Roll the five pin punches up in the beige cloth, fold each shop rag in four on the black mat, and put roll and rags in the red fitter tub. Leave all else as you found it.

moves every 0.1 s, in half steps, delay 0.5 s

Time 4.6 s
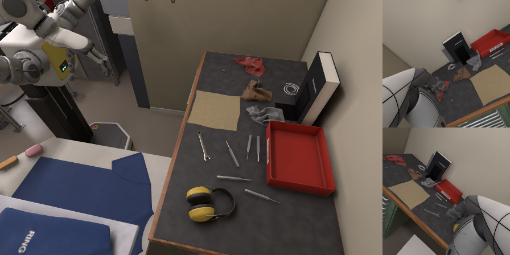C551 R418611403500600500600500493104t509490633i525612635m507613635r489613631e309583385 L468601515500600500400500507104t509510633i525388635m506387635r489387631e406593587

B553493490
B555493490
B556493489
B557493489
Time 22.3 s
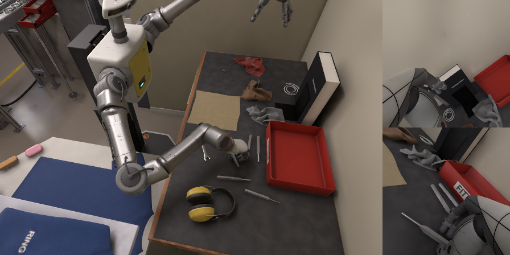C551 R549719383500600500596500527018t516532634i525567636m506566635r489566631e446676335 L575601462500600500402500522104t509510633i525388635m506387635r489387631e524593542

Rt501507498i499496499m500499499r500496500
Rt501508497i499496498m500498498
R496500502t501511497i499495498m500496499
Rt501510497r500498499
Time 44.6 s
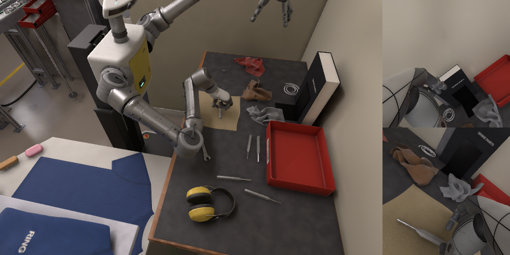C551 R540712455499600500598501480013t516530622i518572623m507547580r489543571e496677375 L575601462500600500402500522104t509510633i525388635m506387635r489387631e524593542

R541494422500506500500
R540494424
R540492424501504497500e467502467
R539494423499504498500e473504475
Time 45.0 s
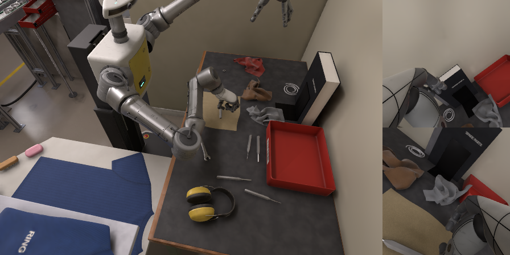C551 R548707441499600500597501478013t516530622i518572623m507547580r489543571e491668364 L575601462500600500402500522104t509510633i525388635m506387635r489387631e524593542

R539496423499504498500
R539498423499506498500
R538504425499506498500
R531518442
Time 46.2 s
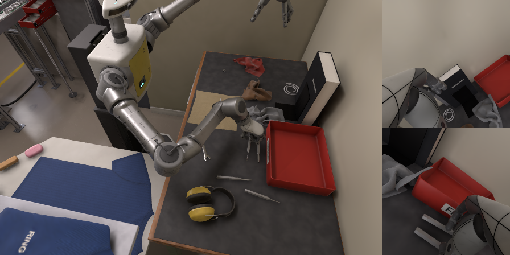C551 R570714400499600500596501471013t516530622i518572623m507547580r489543571e477668350 L575601462500600500402500522104t509510633i525388635m506387635r489387631e524593542

R499504503
R498508501
R496514502
R496518500
R496522500500498500500
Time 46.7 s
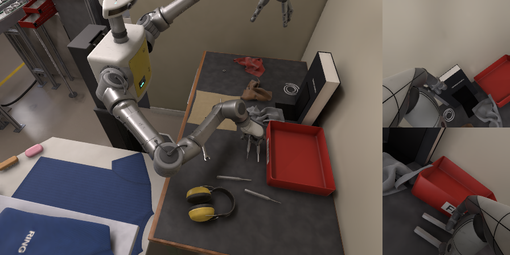C551 R570714400500600500596500471013t516530622i518572623m507547580r489543571e477669350 L575601462500600500402500522104t509510633i525388635m506387635r489387631e524593542

R498520501
R498516501e501504502
R496512500
hold
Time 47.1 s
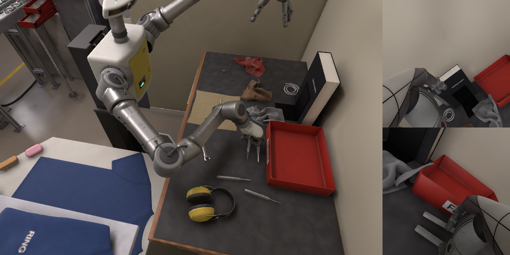C551 R570716400499600500596501471013t516530622i518572623m507547580r489543571e476671350 L575601462500600500402500522104t509510633i525388635m507387635r489387631e524593542

hold
hold
hold
hold
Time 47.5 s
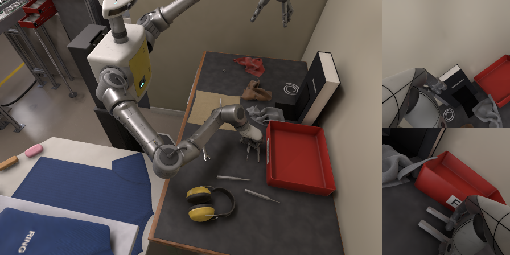C551 R570721400499600500596501471013t516530622i518572623m507547580r489543571e476672350 L575601462500600500402500522104t509510633i525388635m506387635r489387631e524593542

hold
R498500501
Ri500499501
hold
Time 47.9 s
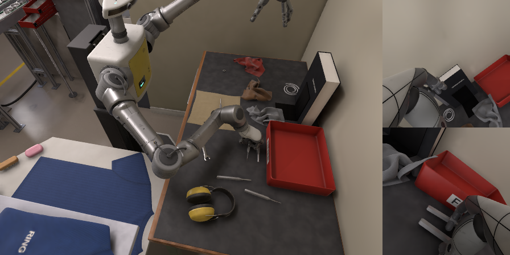C551 R570721400500600500596500471013t516530622i518572623m507547580r489543571e476672350 L575601462500600500402500522104t509510633i525388635m506387635r489387631e524593542

hold
Ri499499500
hold
hold
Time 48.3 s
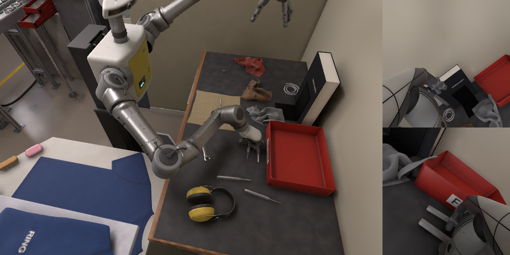C551 R570721400500600500596500471013t516530622i518572623m507547580r489543571e476672350 L575601462500600500402500522104t509510633i525388635m506387635r489387631e524593542

hold
Rt500503500i500495499
Rt501504500i501494499
Rt501504500
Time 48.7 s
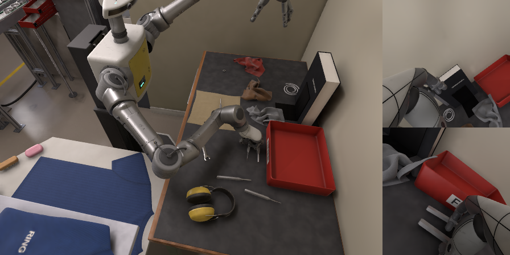C551 R570721399500600500596500471013t516530622i518572624m507547580r489543571e476672350 L575601462500600500402500522104t509510633i525388635m506387635r489387631e524593542

Rt501504500i501495500
R499496503t501504500i501496500
Rt500504500i500496500
Rt501504500i500495500
Rt501504500
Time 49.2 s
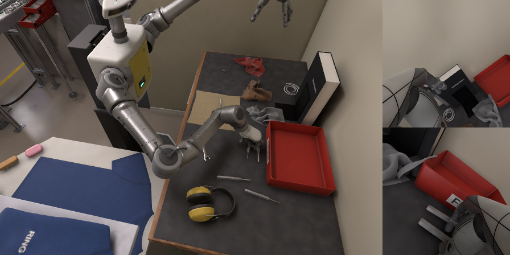C551 R570721399499600500596501471007t517533622i518567623m507547580r489543571e476672350 L575601462500600500402500522104t509510633i525388635m506387635r489387631e524593542

Rt500499500i500498500
Rt500502499i500498498r500500499
R496500502t500505498i501496497m500500497r500500497
hold
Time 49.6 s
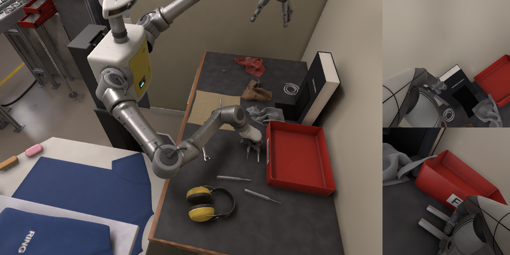C551 R570721400499600500596501471002t517537622i519563624m507547580r489543571e476672350 L575601462500600500402500522104t509510633i525388635m506387635r489387631e524593542

R499500503t500505499m500500496r500500497
R499500503t500505498i500495498m500500497r500500497
Rt501506498i501495498m500500497r500500497
Rt500507498i501494498m500500497r500500497
hold
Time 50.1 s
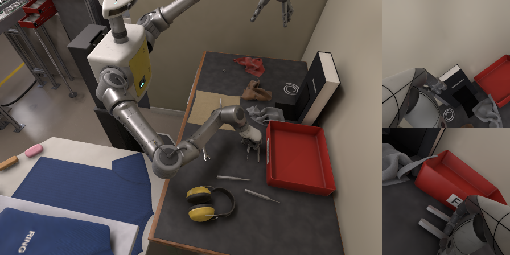C551 R570721400499600500596501471000t518538622i519561623m507547578r489544569e476672350 L575601462500600500402500522104t509510633i525388635m506387635r489387631e524593542

R498500501t501507498m500500497r500501497
hold
Rt501507497m500500497r500501497
hold
Rt501508497m500501497r500501498
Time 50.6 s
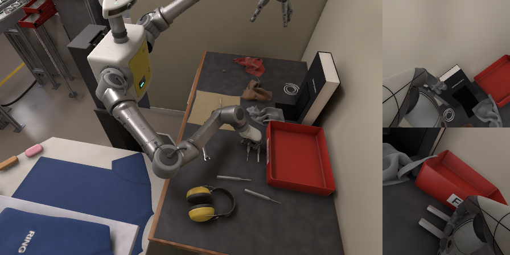C551 R570721400499600500596501471000t518538622i519560623m507547573r489544565e476672350 L575601462500600500402500522104t509510633i525388635m506387635r489387631e524593542

hold
R498496501
hold
R499492503
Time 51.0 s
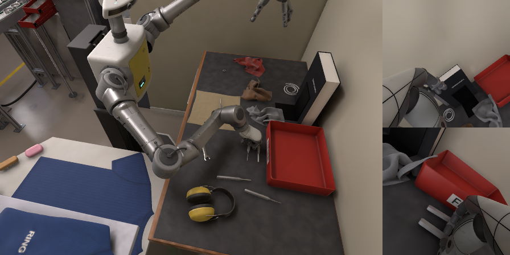C551 R570721400499600500596501471000t518538622i519560623m507547570r489545561e476672350 L575601462500600500402500522104t509510633i525388635m506387635r489387631e524593542

R497486503
R496482502
R498482501
R499482503
R499480503
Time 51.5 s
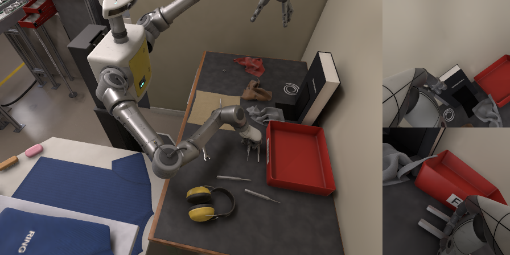C551 R570721399499600500596501471000t518538622i519561623m507548568r489546561e476672350 L575601462500600500402500522104t509510633i525388635m506387635r489387631e524593542

R498480501
R498482501
R499484503
R499486503
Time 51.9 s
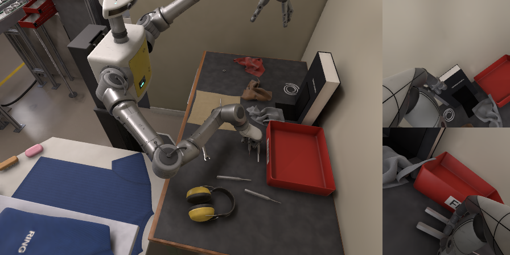C551 R570718399499600500596501471000t518539622i519561623m507548568r489546561e476670350 L575601462500600500402500522104t509510633i525388635m506387635r489387631e524593542

hold
R498496501499500498500
hold
hold
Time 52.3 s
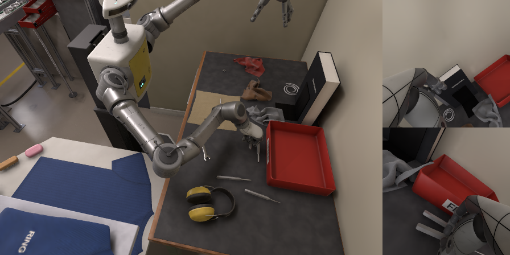C551 R570715400499600500596501471000t518539622i519561623m507548568r489546561e476669349 L575601462500600500402500522104t509510633i525388635m506387635r489387631e524593542

hold
Re504482498
R497496503e506456495
Re509444496
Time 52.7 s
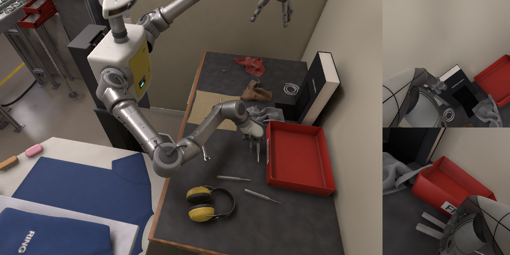C551 R570714400500600500596500472000t518539622i519561623m507548568r489546561e476668349 L575601462500600500402500522104t509510633i525388635m506387635r489387631e524593542

Re510436498
Re509438500
R498496501e508458503
Re506482504
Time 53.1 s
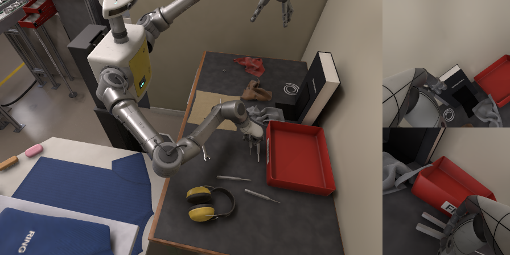C551 R570714400500600499596500471000t518539622i519561623m507548568r489546561e477664348 L575601462500600500402500522104t509510633i525388635m507387635r489387631e524593542

hold
hold
hold
R497496503t500507497m500501500r500501500
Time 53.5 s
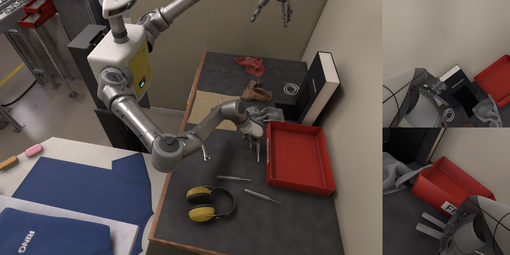C551 R570713400500600499596500471000t518539622i519561623m507548568r489546561e478652348 L575601462500600500402500522104t509510633i525388635m507387635r489387631e524593542

R496490506
R493482510
R489476514
R485472520
R480476533503500497500
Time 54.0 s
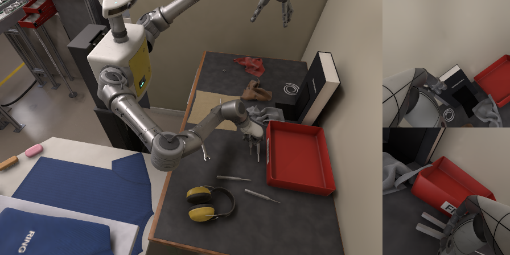C551 R570714400500600500596500471000t518539622i519561623m507548568r489546561e478651348 L575601462500600500402500522104t509510633i525388635m506387635r489387631e524593542

R474482545504498494500
R472490550503498492500e507506506
R470498551504498489500e507510506
R470500551504498489500
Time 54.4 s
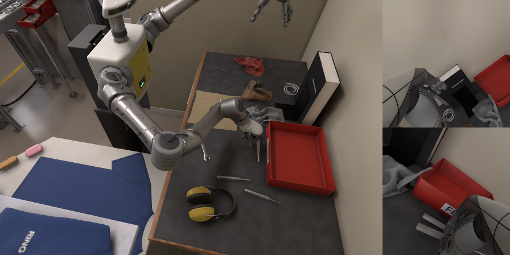C551 R568710402500600500596500471000t518539622i519561623m507549568r489546561e478649348 L575601462500600500402500522104t509510633i525388635m506387635r489387631e524593542

R470500551505496491500
R471500553503496492500
R472498550503498492500
R470498551505498491500
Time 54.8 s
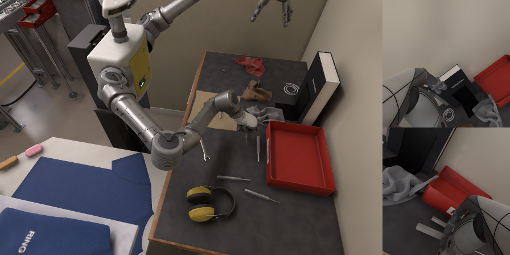C551 R563707411506600502596495472000t518539622i519561623m507549568r489546561e478650348 L575601462500600500402500522104t509510633i525388635m506387635r489387631e524593542

R470500551505498491500
R472500550505498491500
R471500553504498489500e518520520
R470500551502498490500
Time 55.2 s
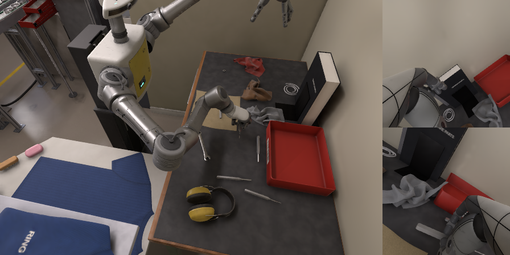C551 R558708422513599505596489474000t518539622i519561623m507549568r489546561e480655350 L575601462500600500402500522104t509510633i525388635m506387635r489387631e524593542

R470500551503496492500
R470500551505496491500
R472500550505498491500
R472500550503498492500
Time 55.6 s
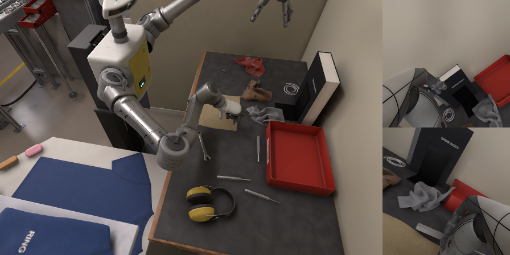C551 R552708433520598509595483475000t518539622i519561623m507549568r489546561e483660353 L575601462500600500402500522104t509510633i525388635m506387635r489387631e524593542

R470500551502498490500
R470500551504498489500e522524534
R470502551505498491500t500507497
R472506550505498491500t500507497
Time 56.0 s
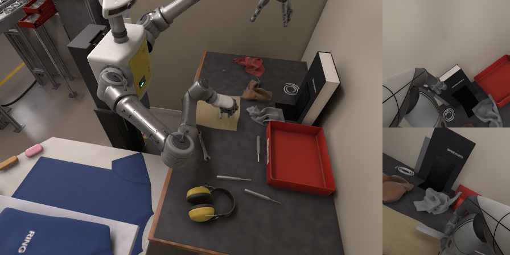C551 R546708445527595512594476476000t518539622i519561623m507549568r489546561e487666359 L575601462500600500402500522104t509510633i525388635m507387635r489387631e524593542

R474514545503498492500t500507497
R483522530502498495500t500507497
R490530516t500507497
R495526504t500507497e496510502
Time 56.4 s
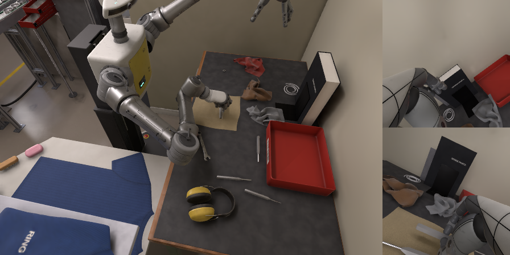C551 R541708455533593515593470477000t518539622i519561623m507549568r489546561e492672366 L575601462500600500402500522104t509510633i525388635m506387635r489387631e524593542

R496518500t500507497
R497508499t500507497
R498502501t500507497
Rt500507497
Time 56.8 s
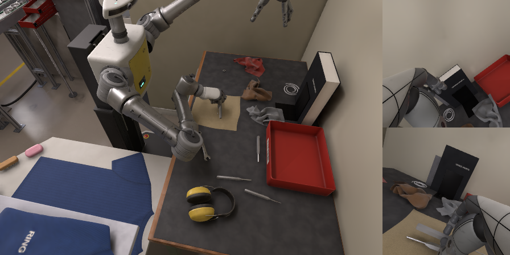C551 R537712463537591517592467477000t518539622i519561623m507549568r489546561e493679372 L575601462500600500402500522104t509510633i525388635m506387635r489387631e524593542

Rt500507497
Rt500507497
R498500501t500507497
R498504501t500507497
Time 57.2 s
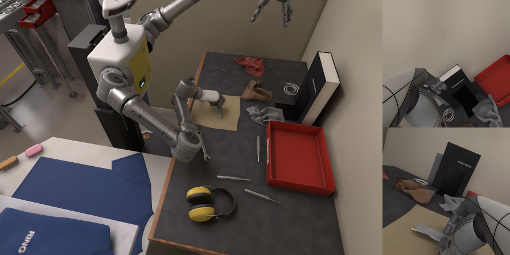C551 R537716463537591517592467478000t518539622i519561623m507549568r489546561e493680372 L575601462500600500402500522104t509510633i525388635m506387635r489387631e524593542

R497506499t500507497
R497508499t500507497
R498508501499500498500t500507497
R496508502t500507497
R496506502t500507497
R498502501t500507497
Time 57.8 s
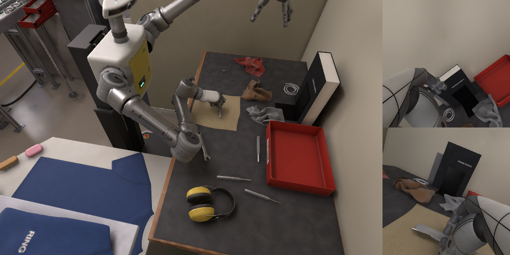C551 R537717463537591517592467477000t518539622i519561623m507549568r489546561e493680372 L575601462500600500402500522104t509510633i525388635m506387635r489387631e524593542

R498500501t500507497
Rt500507497
Rt500507497
Rt500507497
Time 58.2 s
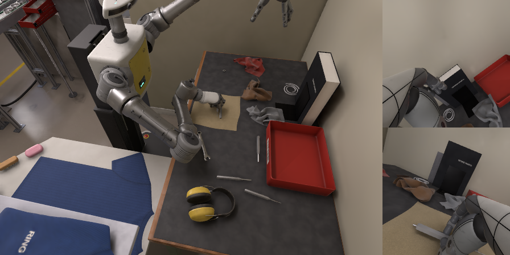C551 R536719463538591517591466478000t518539622i519561623m507549568r489546561e492682372 L575601462500600500402500522104t509510633i525388635m506387635r489387631e524593542

R498498501t500505498i501495498
Rt500502499i500498499
Rt500499500i500501500
hold
Rt500499500i500501500
Rt500499500i500502500
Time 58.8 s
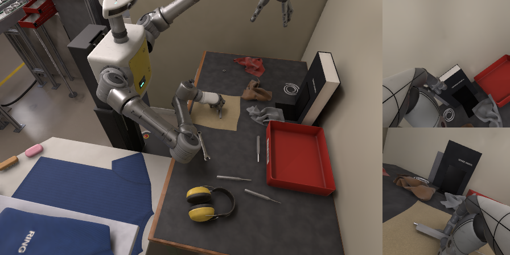C551 R537719463538591517591466478000t518539622i519561623m507549568r489546561e492682372 L575601462500600500402500522104t509510633i525388635m506387635r489387631e524593542

Rt499495500i499506500m500499505r500498505
Rt499495500i499507500m500498508r500497507
Rm500498508r500497507
Rm499500506r500499506
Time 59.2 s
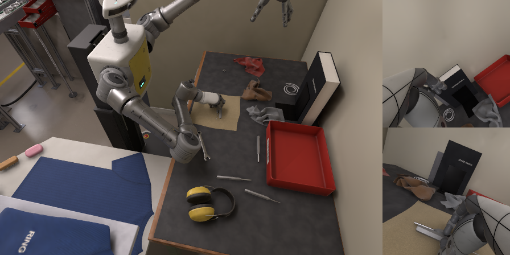C551 R537719463538591517591466478001t518538622i519562623m507549568r489546561e492682372 L575601462500600500402500522104t509510633i525388635m506387635r489387631e524593542

Rm499500505
Rm500500502r500500503
Rm500500502
hold
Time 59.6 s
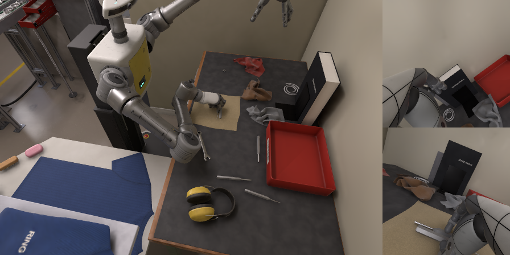C551 R537719463538591517591466478008t517533622i518568623m507547575r489543567e492682372 L575601462500600500402500522104t509510633i525388635m506387635r489387631e524593542

hold
R498490501m500500501
R498478501
R498466501e508476494
R499458498t500498500i500502500
R507454486499500503500t499494500i499505500
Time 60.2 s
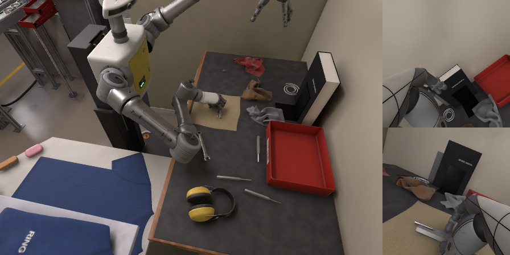C551 R537719463538591517591466478009t517533622i518569624m507547579r489543571e492682372 L575601462500600500402500522104t509510633i525388635m506387635r489387631e524593542

R514452472498500505500t499491500i499508500
R520464458497500508500t498489500i498510500e488448459
R526478446494500511500t498489502i499511502
R529486443494500511500t497489506i499511506
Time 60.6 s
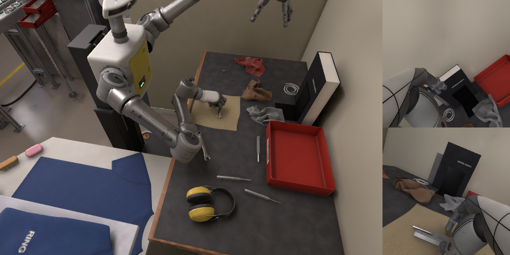C551 R537714463538591517591466478009t517532622i518569624m507547580r489543571e493678372 L575601462500600500402500522104t509510633i525388635m507387635r489387631e524593542

R529488443494500511500t497486509i500508508
R529488443494500511500t497488510i500507509
R529488443494500511500t498490506i500508506
R530488445494500511500t498489502i500510503e477460469
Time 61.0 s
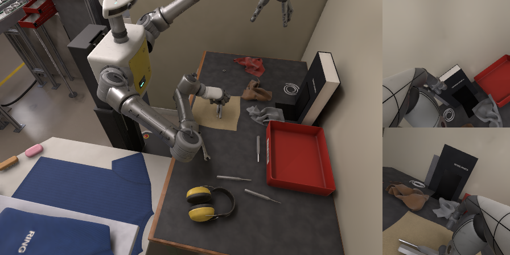C551 R540706456534593515593470478024t515523622i517579624m507547580r489543571e491668364 L575601462500600500402500522104t509510633i525388635m506387635r489387631e524593542

R530488445494500511500t499493500i500511501e479456472
R528488445496500511500t499496500
R529488443496500511500t500499500
R529488443493500510500
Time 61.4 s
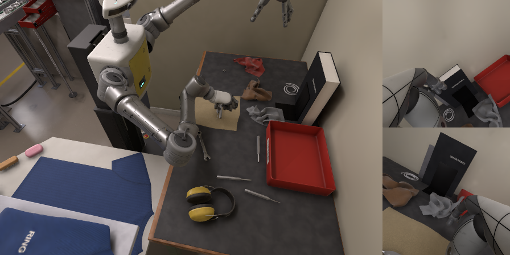C551 R547704443525596511595478480046t512507633i516591634m507547580r489543571e485660356 L575601462500600500402500522104t509510633i525388635m506387635r489387631e524593542

R530488445493500510500t500499500
R530488445494500511500
R530488445494500511500
R530492445494500511500e496474495
